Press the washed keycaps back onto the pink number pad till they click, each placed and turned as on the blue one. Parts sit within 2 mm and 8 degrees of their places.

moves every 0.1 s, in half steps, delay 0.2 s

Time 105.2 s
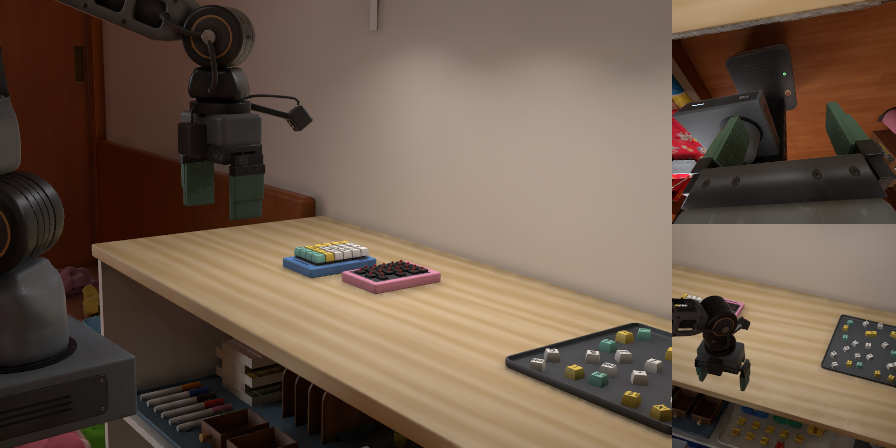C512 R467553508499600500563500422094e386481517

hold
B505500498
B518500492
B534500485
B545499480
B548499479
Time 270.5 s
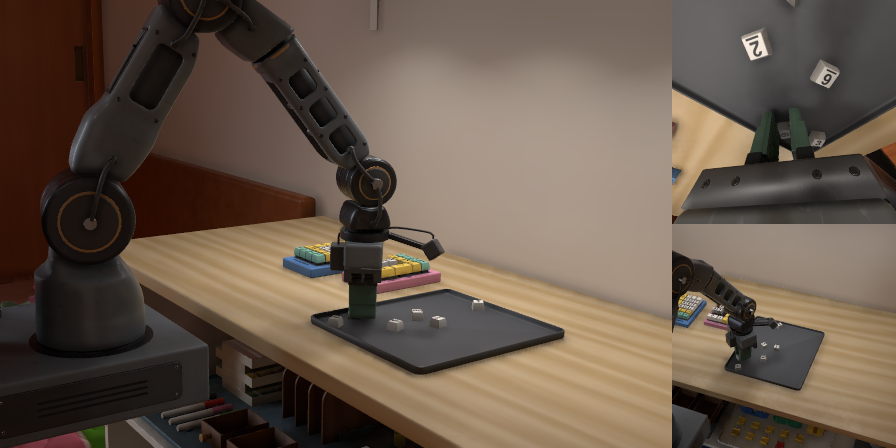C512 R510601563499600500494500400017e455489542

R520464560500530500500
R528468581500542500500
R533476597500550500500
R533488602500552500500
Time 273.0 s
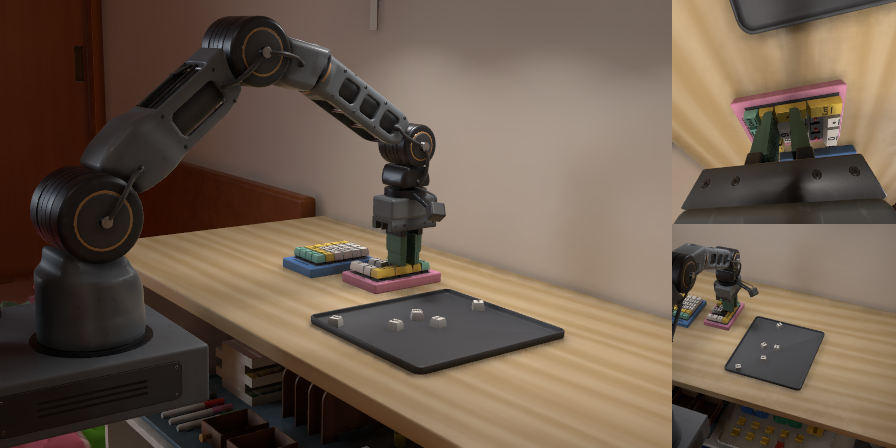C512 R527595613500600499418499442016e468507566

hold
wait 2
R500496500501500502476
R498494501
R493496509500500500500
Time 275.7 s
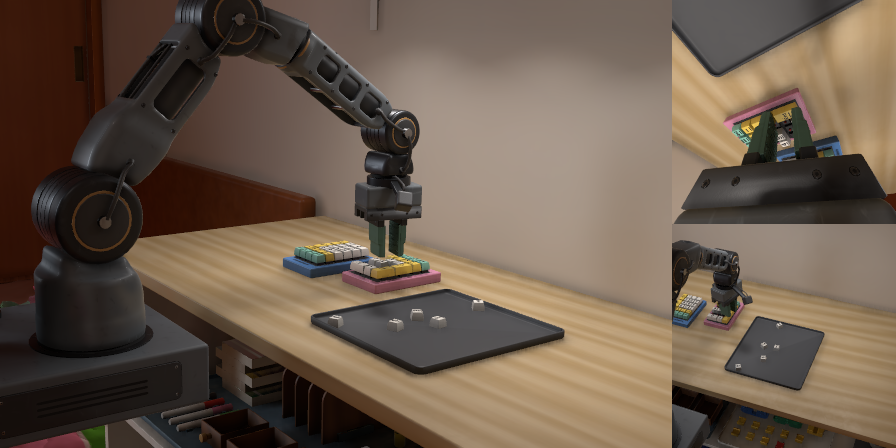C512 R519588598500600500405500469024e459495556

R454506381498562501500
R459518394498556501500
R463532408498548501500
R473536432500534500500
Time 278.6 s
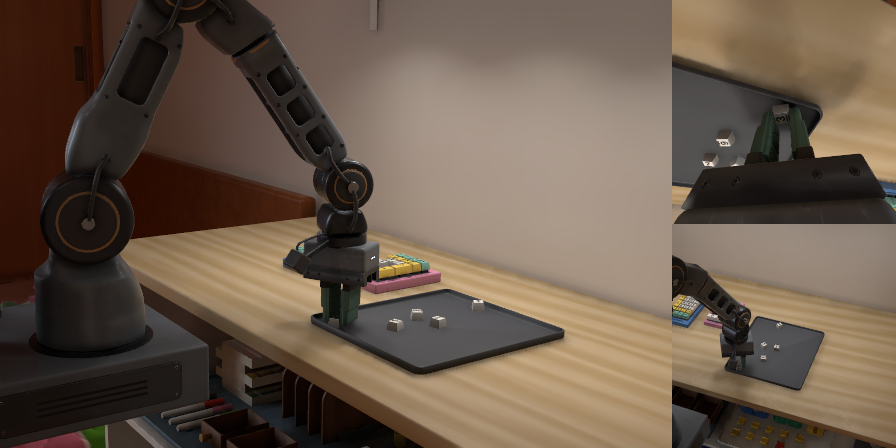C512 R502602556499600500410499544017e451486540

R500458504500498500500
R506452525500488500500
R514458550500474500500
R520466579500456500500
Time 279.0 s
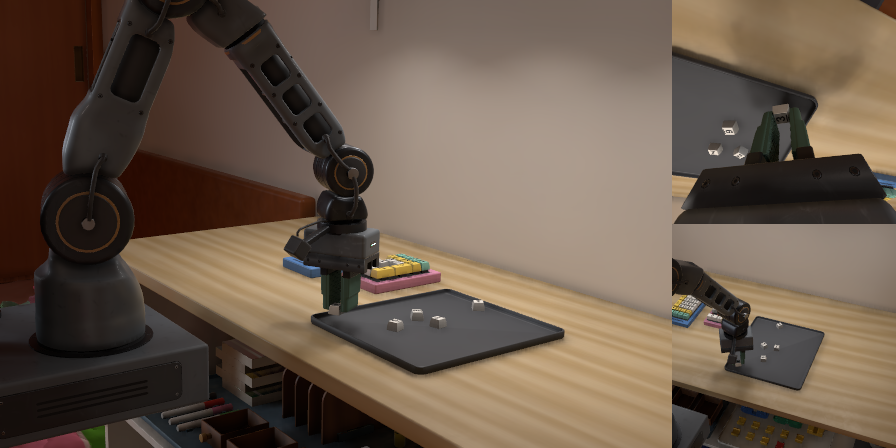C512 R502596557499600500409500542016e447485539

R523472600500444500500
R526482613500438500500
R529494614501438502500
R528500612501438502500
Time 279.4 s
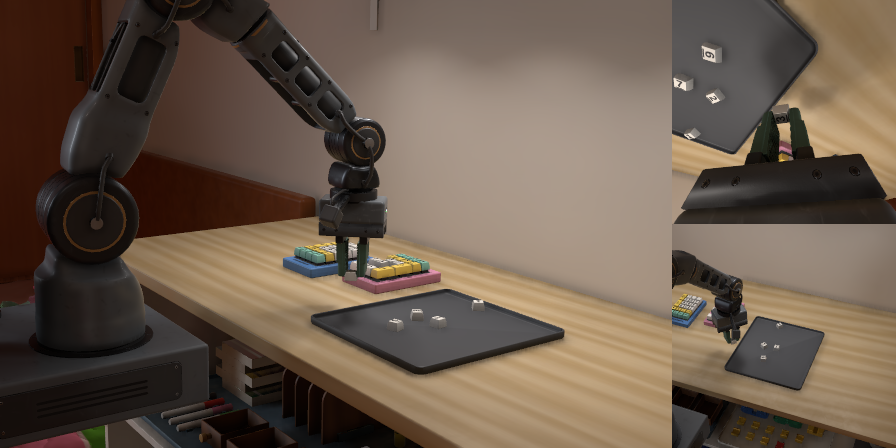C512 R507588576500600499400500508016e447486543

R528502612502438499500
R524504602502444499500
R522508587502452499500
R516518562500466500500
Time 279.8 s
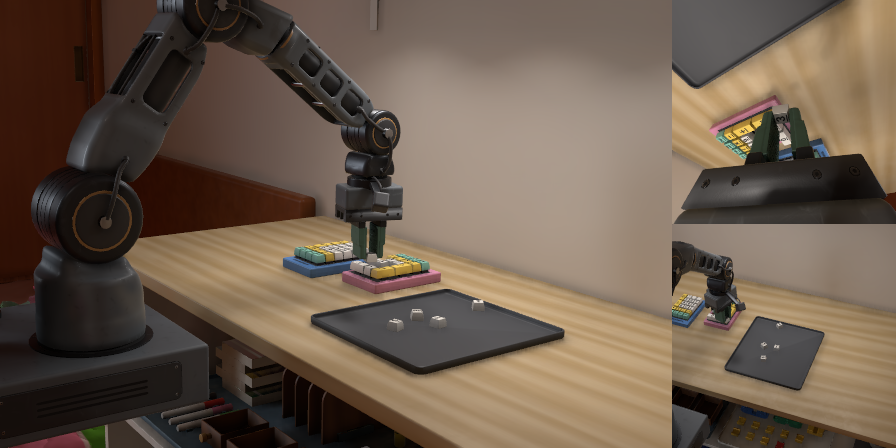C512 R513588600500600499407499463016e455492555

R509524539500478500500
R507518519
hold
hold
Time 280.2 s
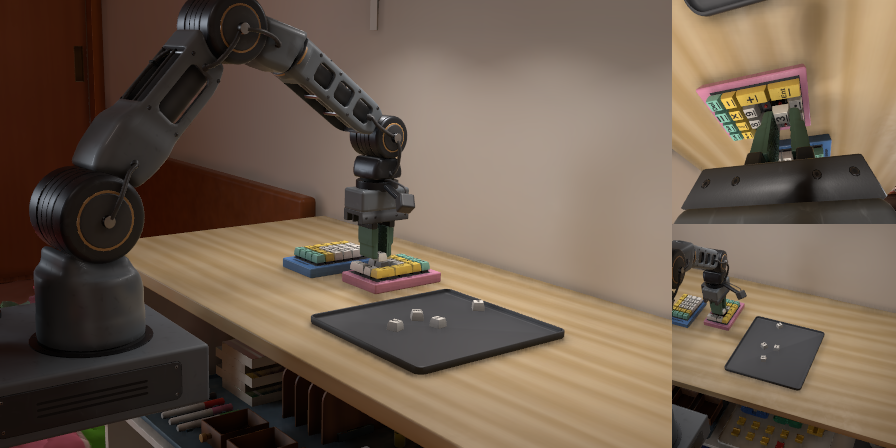C512 R516592612500600499418499442016e460499564

hold
R500500500
hold
R498504501
R498510501
R498514501
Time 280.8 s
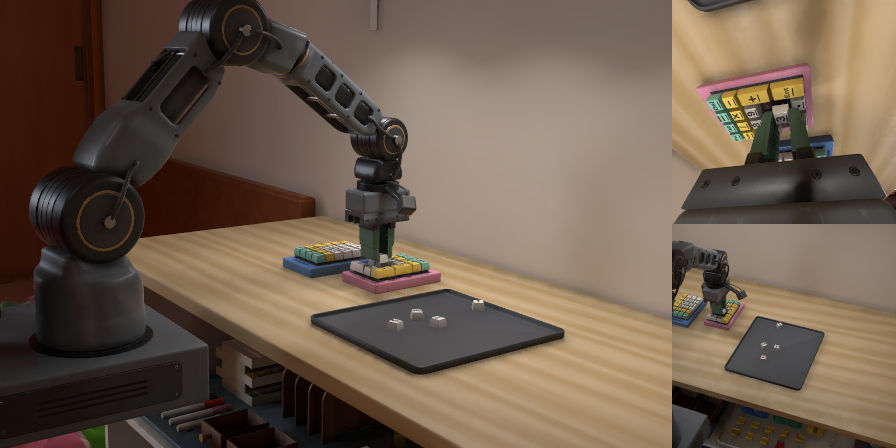C512 R516592612500600499418499442016e461500564

R500512500
hold
hold
hold
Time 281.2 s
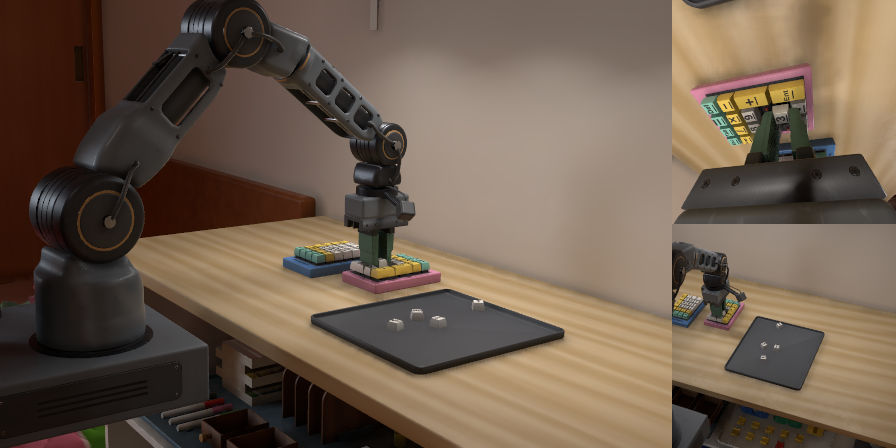C512 R516595613500600499418499442016e461501565

R500500500500498500507
hold
hold
hold
hold
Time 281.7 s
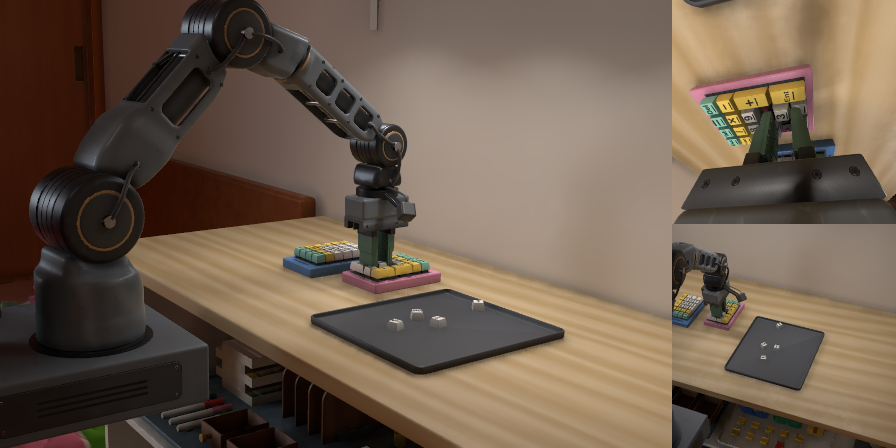C512 R516595612500600499419499442023e461501565

hold
R500496500501502502476
R502494499
R507496489500500500500
R512500481
R510510485
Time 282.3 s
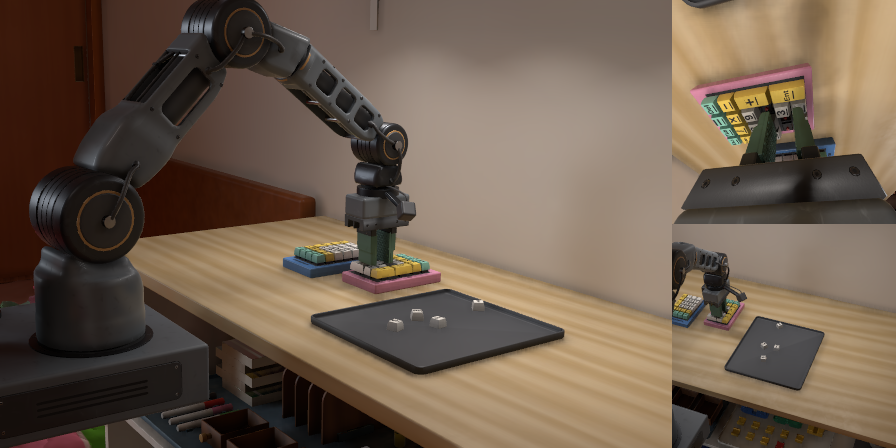C512 R516594612499600500418499442023e462501565

R504520495
R500524500
R500528500
R500530500
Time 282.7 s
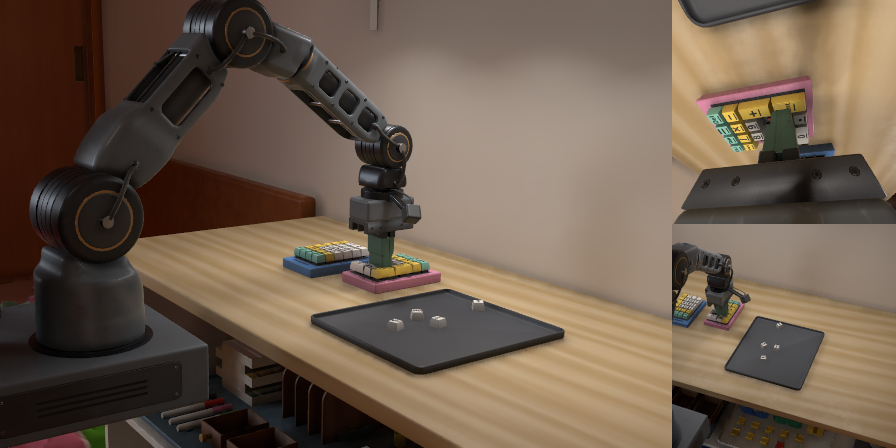C512 R518595610499600500418499442000e462501564

R500528500
R500516500
R500504500
R500502500
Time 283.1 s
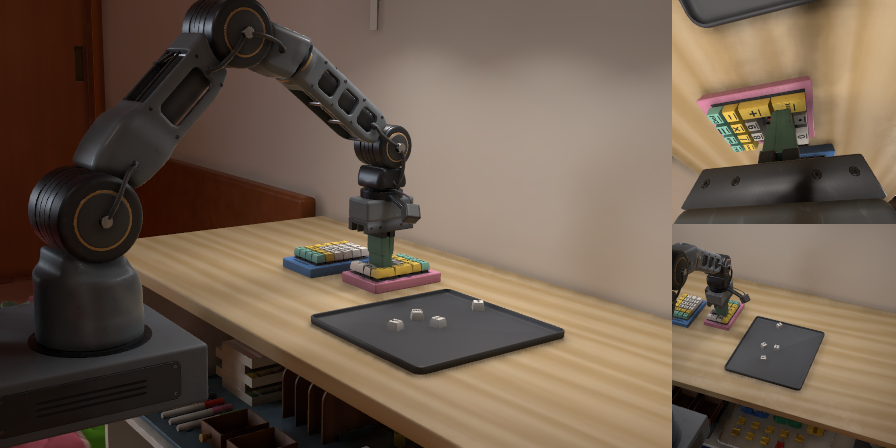C512 R518595610500600499418500442000e462501564

hold
hold
R500478500500500500524
R501458497
R507462477502498499500
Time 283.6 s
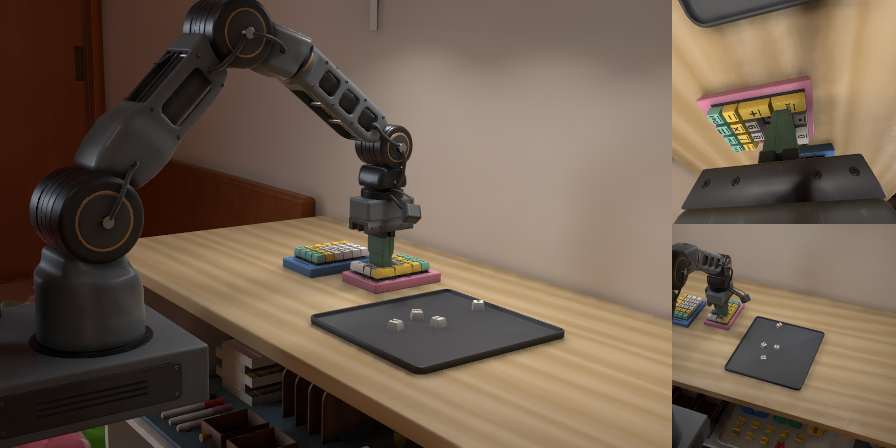C512 R518595610499600499418499442000e462501564

R518484452500496500500
R529496424500494500500
R536498401500492500500
R540498392500490500500
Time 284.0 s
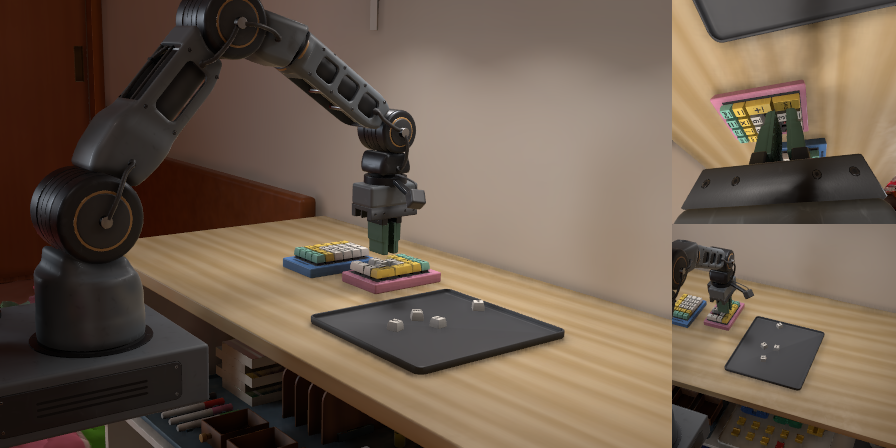C512 R519589605500600500419499441015e461497560

R540500392500490500500
R538504393500490500500
R538506393498490501500
R536520401497492499500
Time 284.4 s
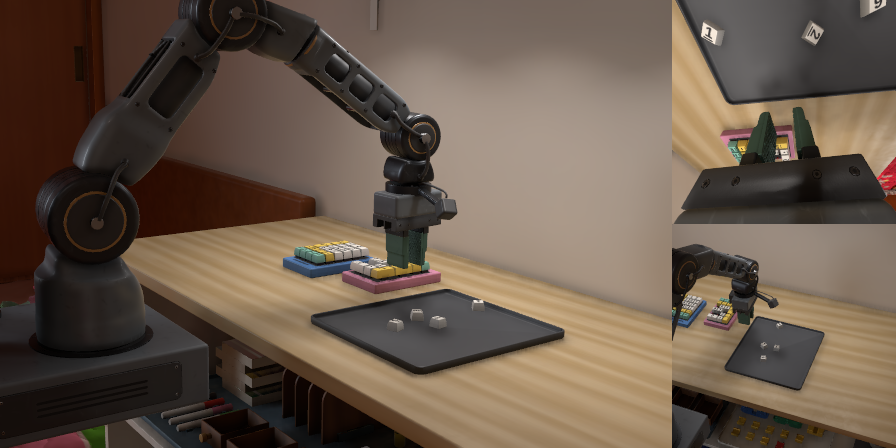C512 R528588582499600500424500436024e462495550

R529532417499494498500
R522536440500496500500
R514530461500496500500
R508518481
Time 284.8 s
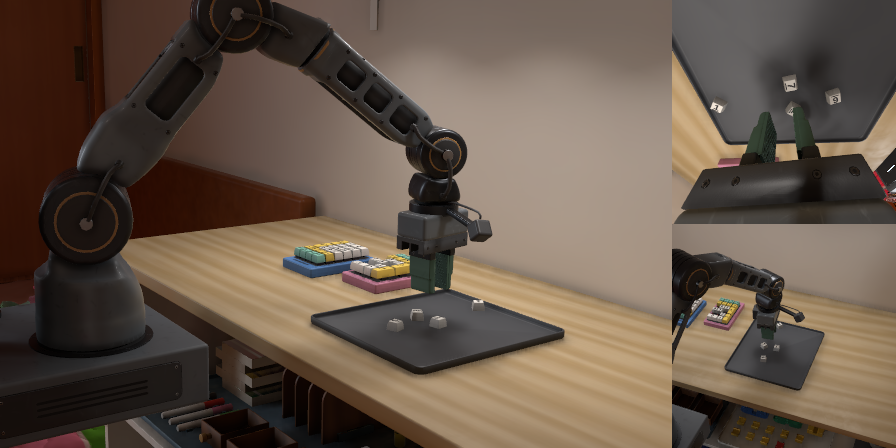C512 R535593559499600500428500431024e468497541

hold
hold
hold
R500512500
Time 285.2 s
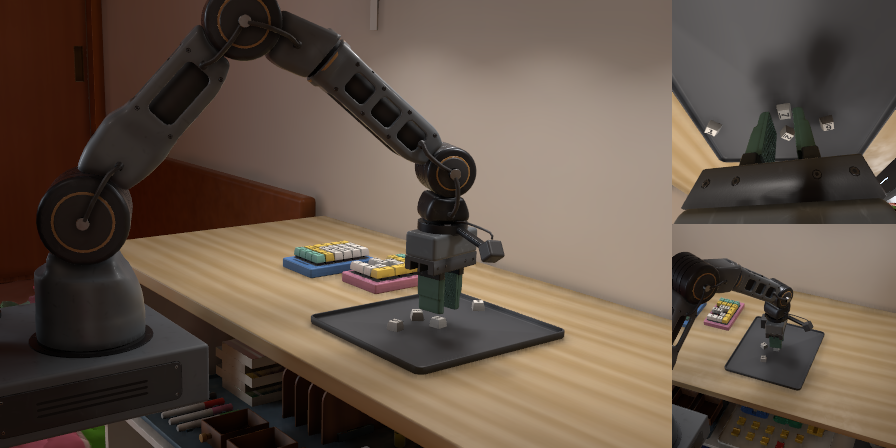C512 R537596555499600500429500430024e469498540

R500524500500502500500
R500526500
R499520498
R500512500
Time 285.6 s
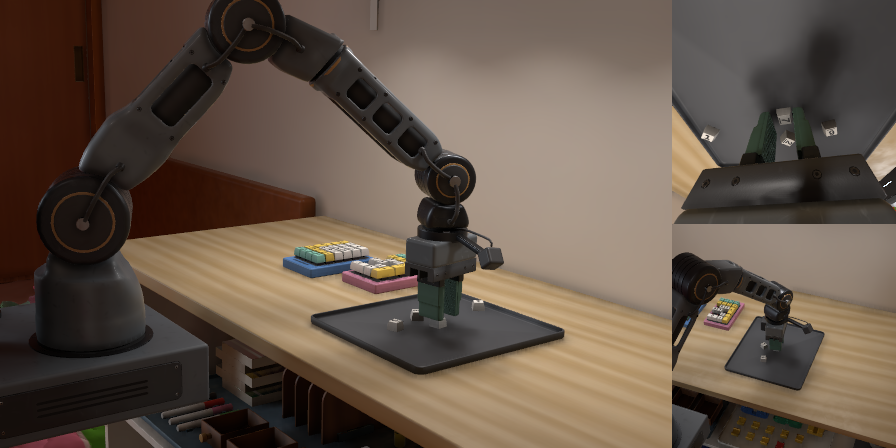C512 R537600555499600500428500430024e470498540

R500504500
hold
hold
R500500500500500500497
hold
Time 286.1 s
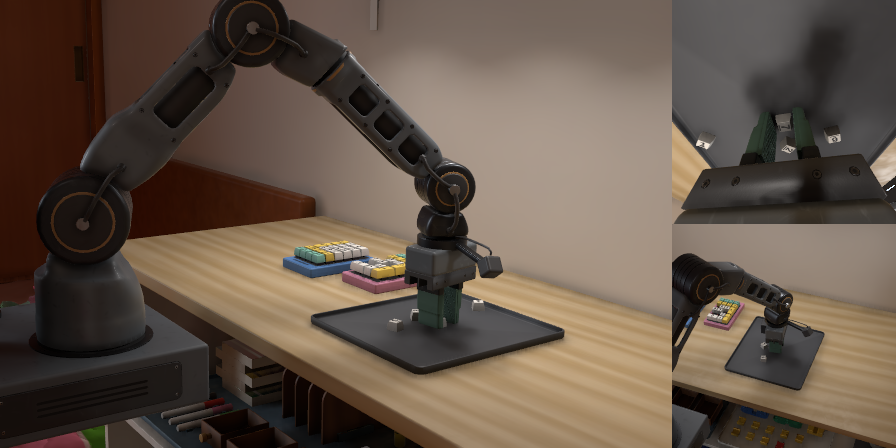C512 R537602555499600500428500430024e472500541

hold
hold
R500500500500500500497
hold
R500500500500500500497
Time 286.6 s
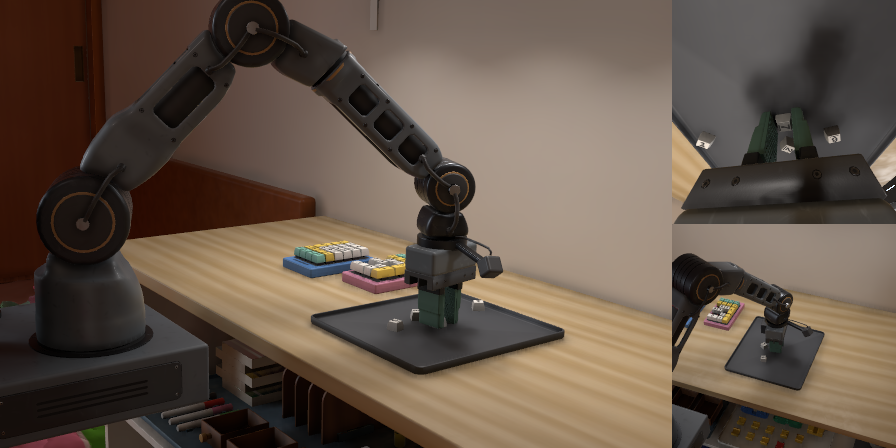C512 R537602555499600500428500430018e472500541

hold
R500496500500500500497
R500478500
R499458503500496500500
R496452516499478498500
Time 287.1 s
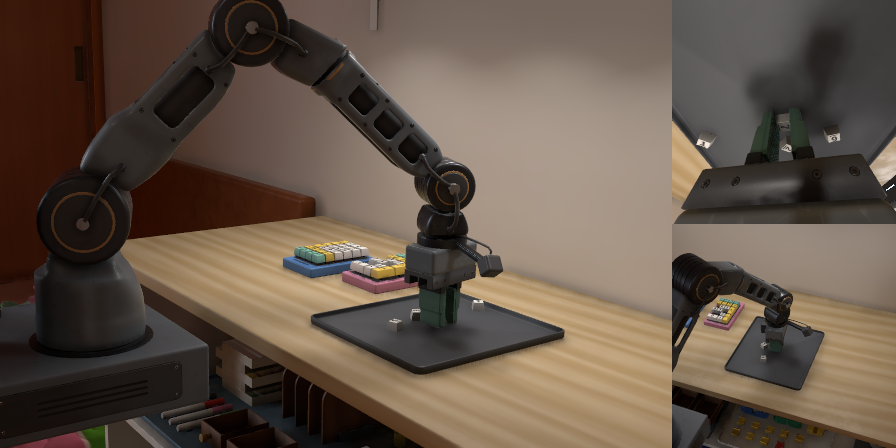C512 R537601555499600500428500430016e472499541

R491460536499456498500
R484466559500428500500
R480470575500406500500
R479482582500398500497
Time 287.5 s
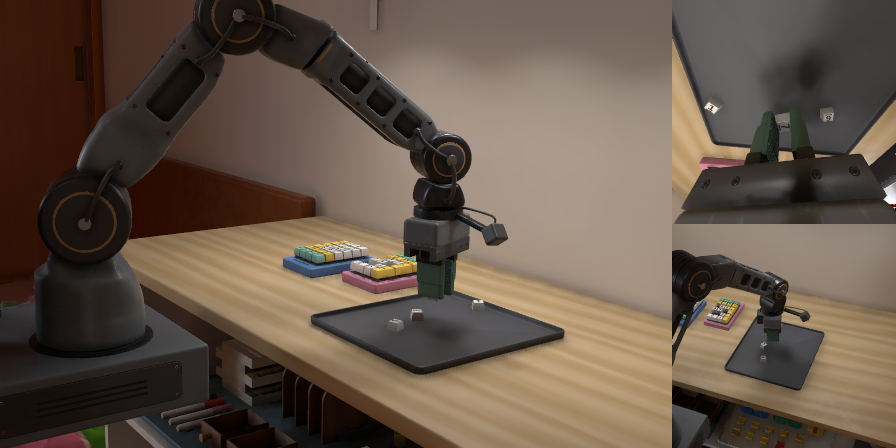C512 R535592561500600500447500415017e467496541

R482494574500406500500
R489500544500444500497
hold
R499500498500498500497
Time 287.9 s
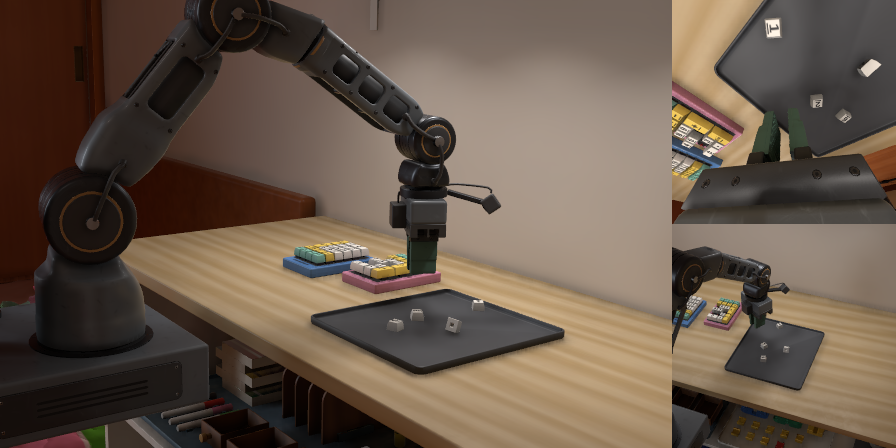C512 R531588577500600500514500401012e464495547

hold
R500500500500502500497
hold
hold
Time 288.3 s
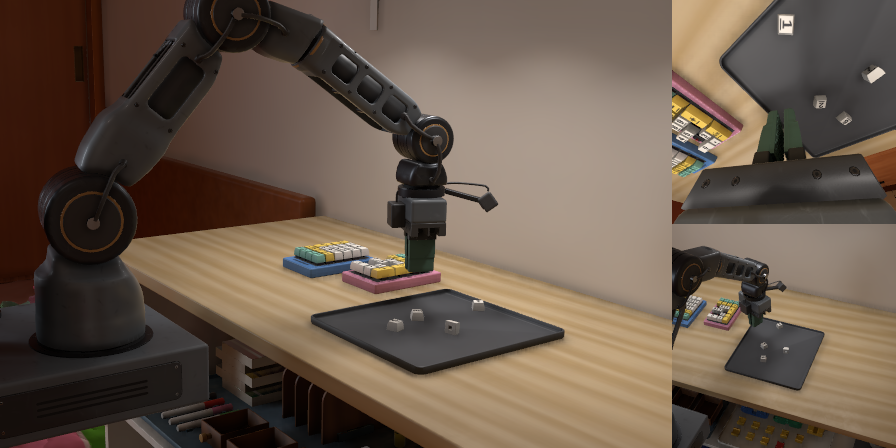C512 R531588577500600500517500401001e464495548

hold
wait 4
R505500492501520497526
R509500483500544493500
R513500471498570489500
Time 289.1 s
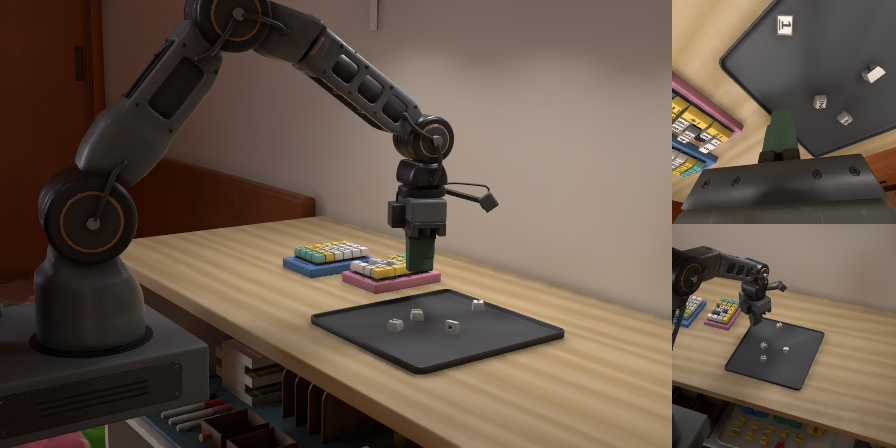C512 R531588577500600500514500401000e464495548

R516500465497590488500
R517500459497598488500
R516498457495600487500
R517498459491598489500
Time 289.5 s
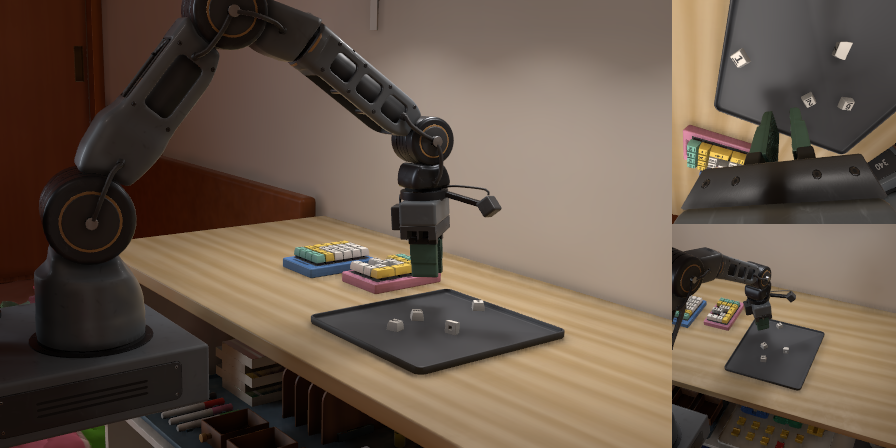C512 R534588570507600496458499409022e463494546

R516500460488600491500
R515500458487600494500
R513500460488598496500
R512500458487600498500
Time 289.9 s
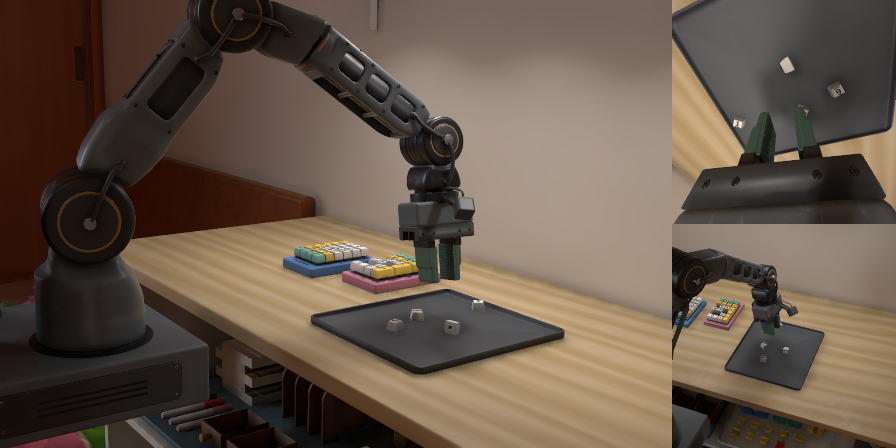C512 R538588561507598482407499462026e465495546

R510502462487598501500
R508514467488588503500
R507526473489576504500
R505532478493556504500
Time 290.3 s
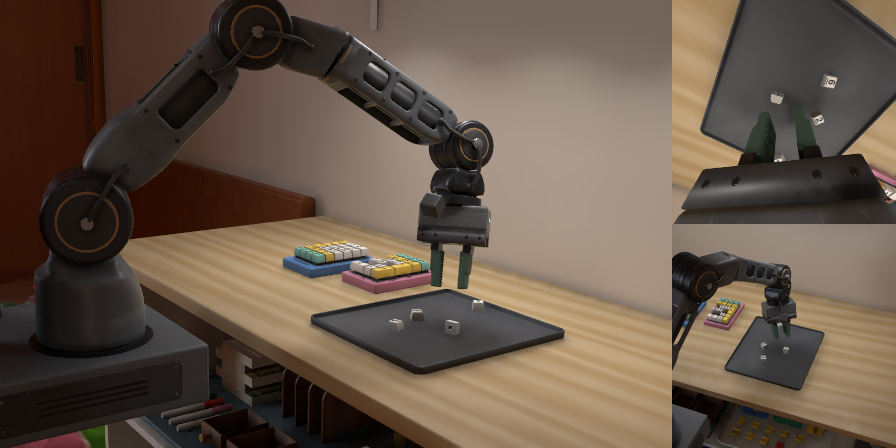C512 R540589553490596473406500534026e472501545

R503528486495536503500
R500516493498518501500
hold
R500500500500500500500
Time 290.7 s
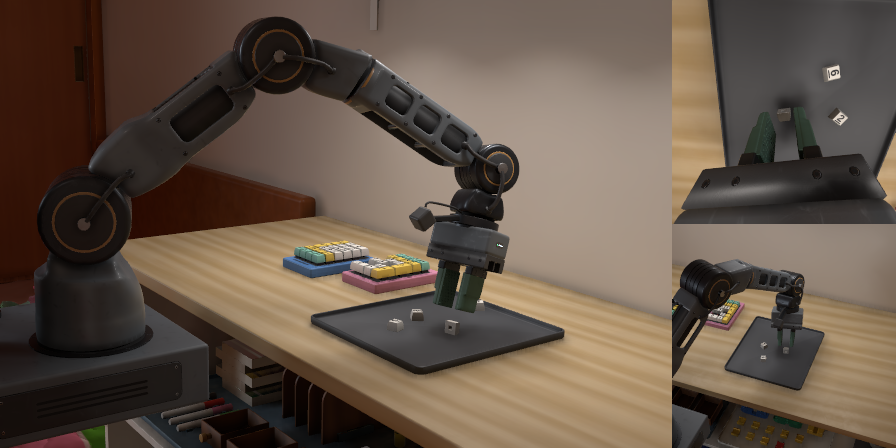C512 R541595548477594474426500567026e480508543

hold
hold
R498514501
R500528500
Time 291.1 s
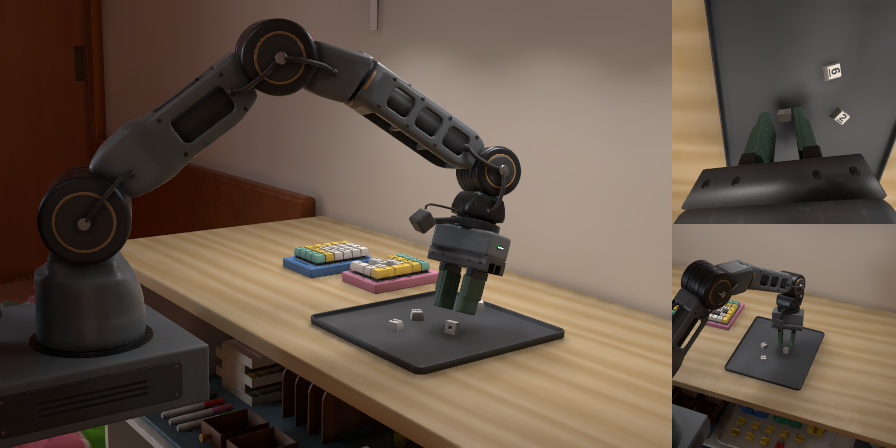C512 R541595548477594474426500567026e480508543

R500530500
R500522500
hold
R500504500
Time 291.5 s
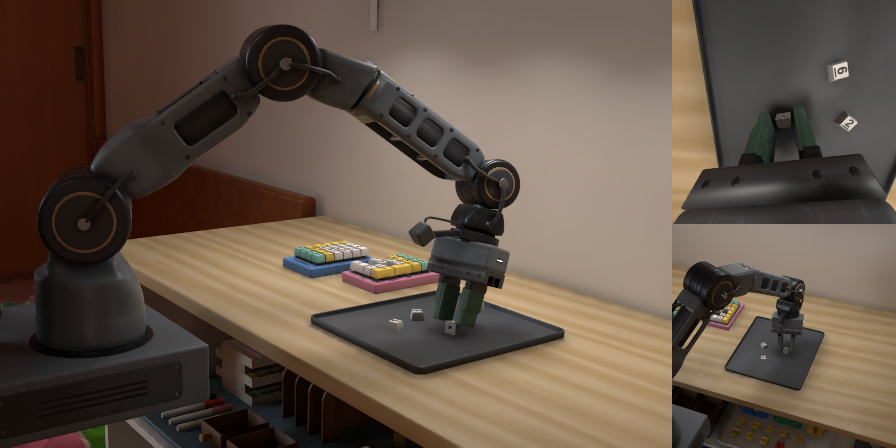C512 R541600548477594474426500567026e481510544

hold
hold
R500500500500500500497
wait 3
R500500500500500500497
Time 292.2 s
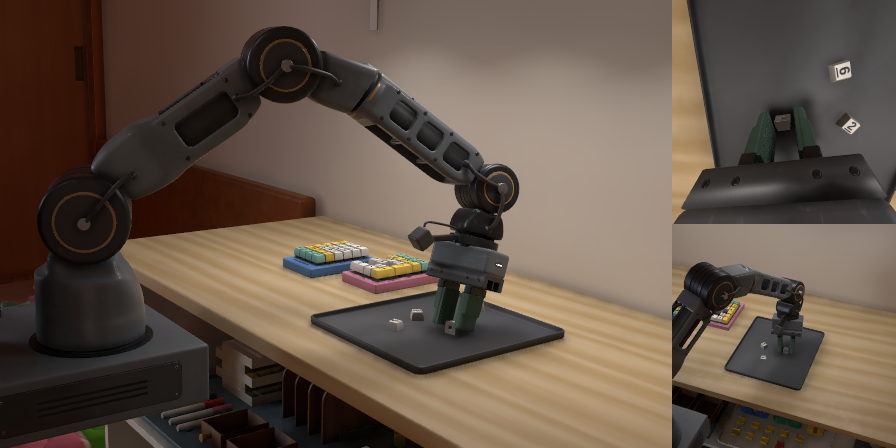C512 R541601548477594474426500567026e482511544

hold
R500500500500500500497
hold
R500500500500500500497
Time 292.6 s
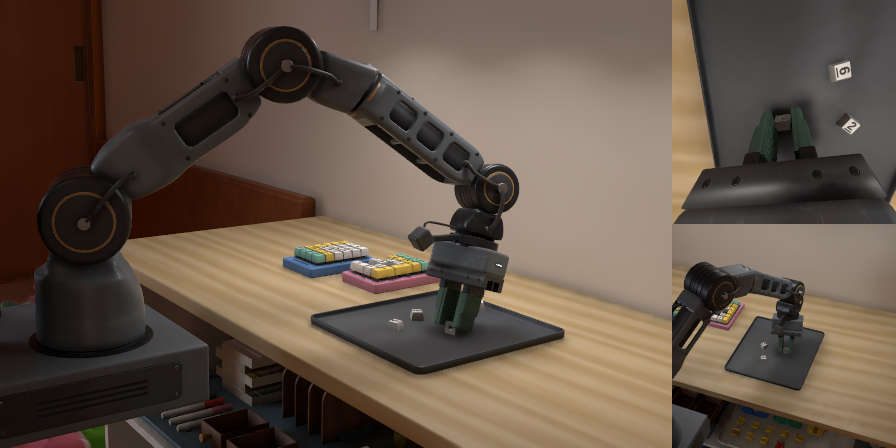C512 R541601548477594474426500567020e482511544

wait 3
R500476500
R500454500502496499500
R501450502504478495500
R504460502509456492500
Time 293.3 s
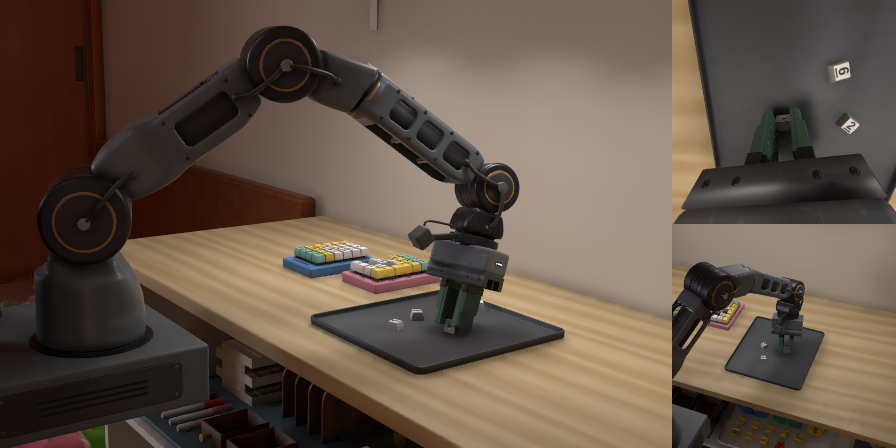C512 R541598548477594474426500567017e480508543

R505464504518430491500
R505466504525410492500
R503474505529402494500
R502484508529400499500
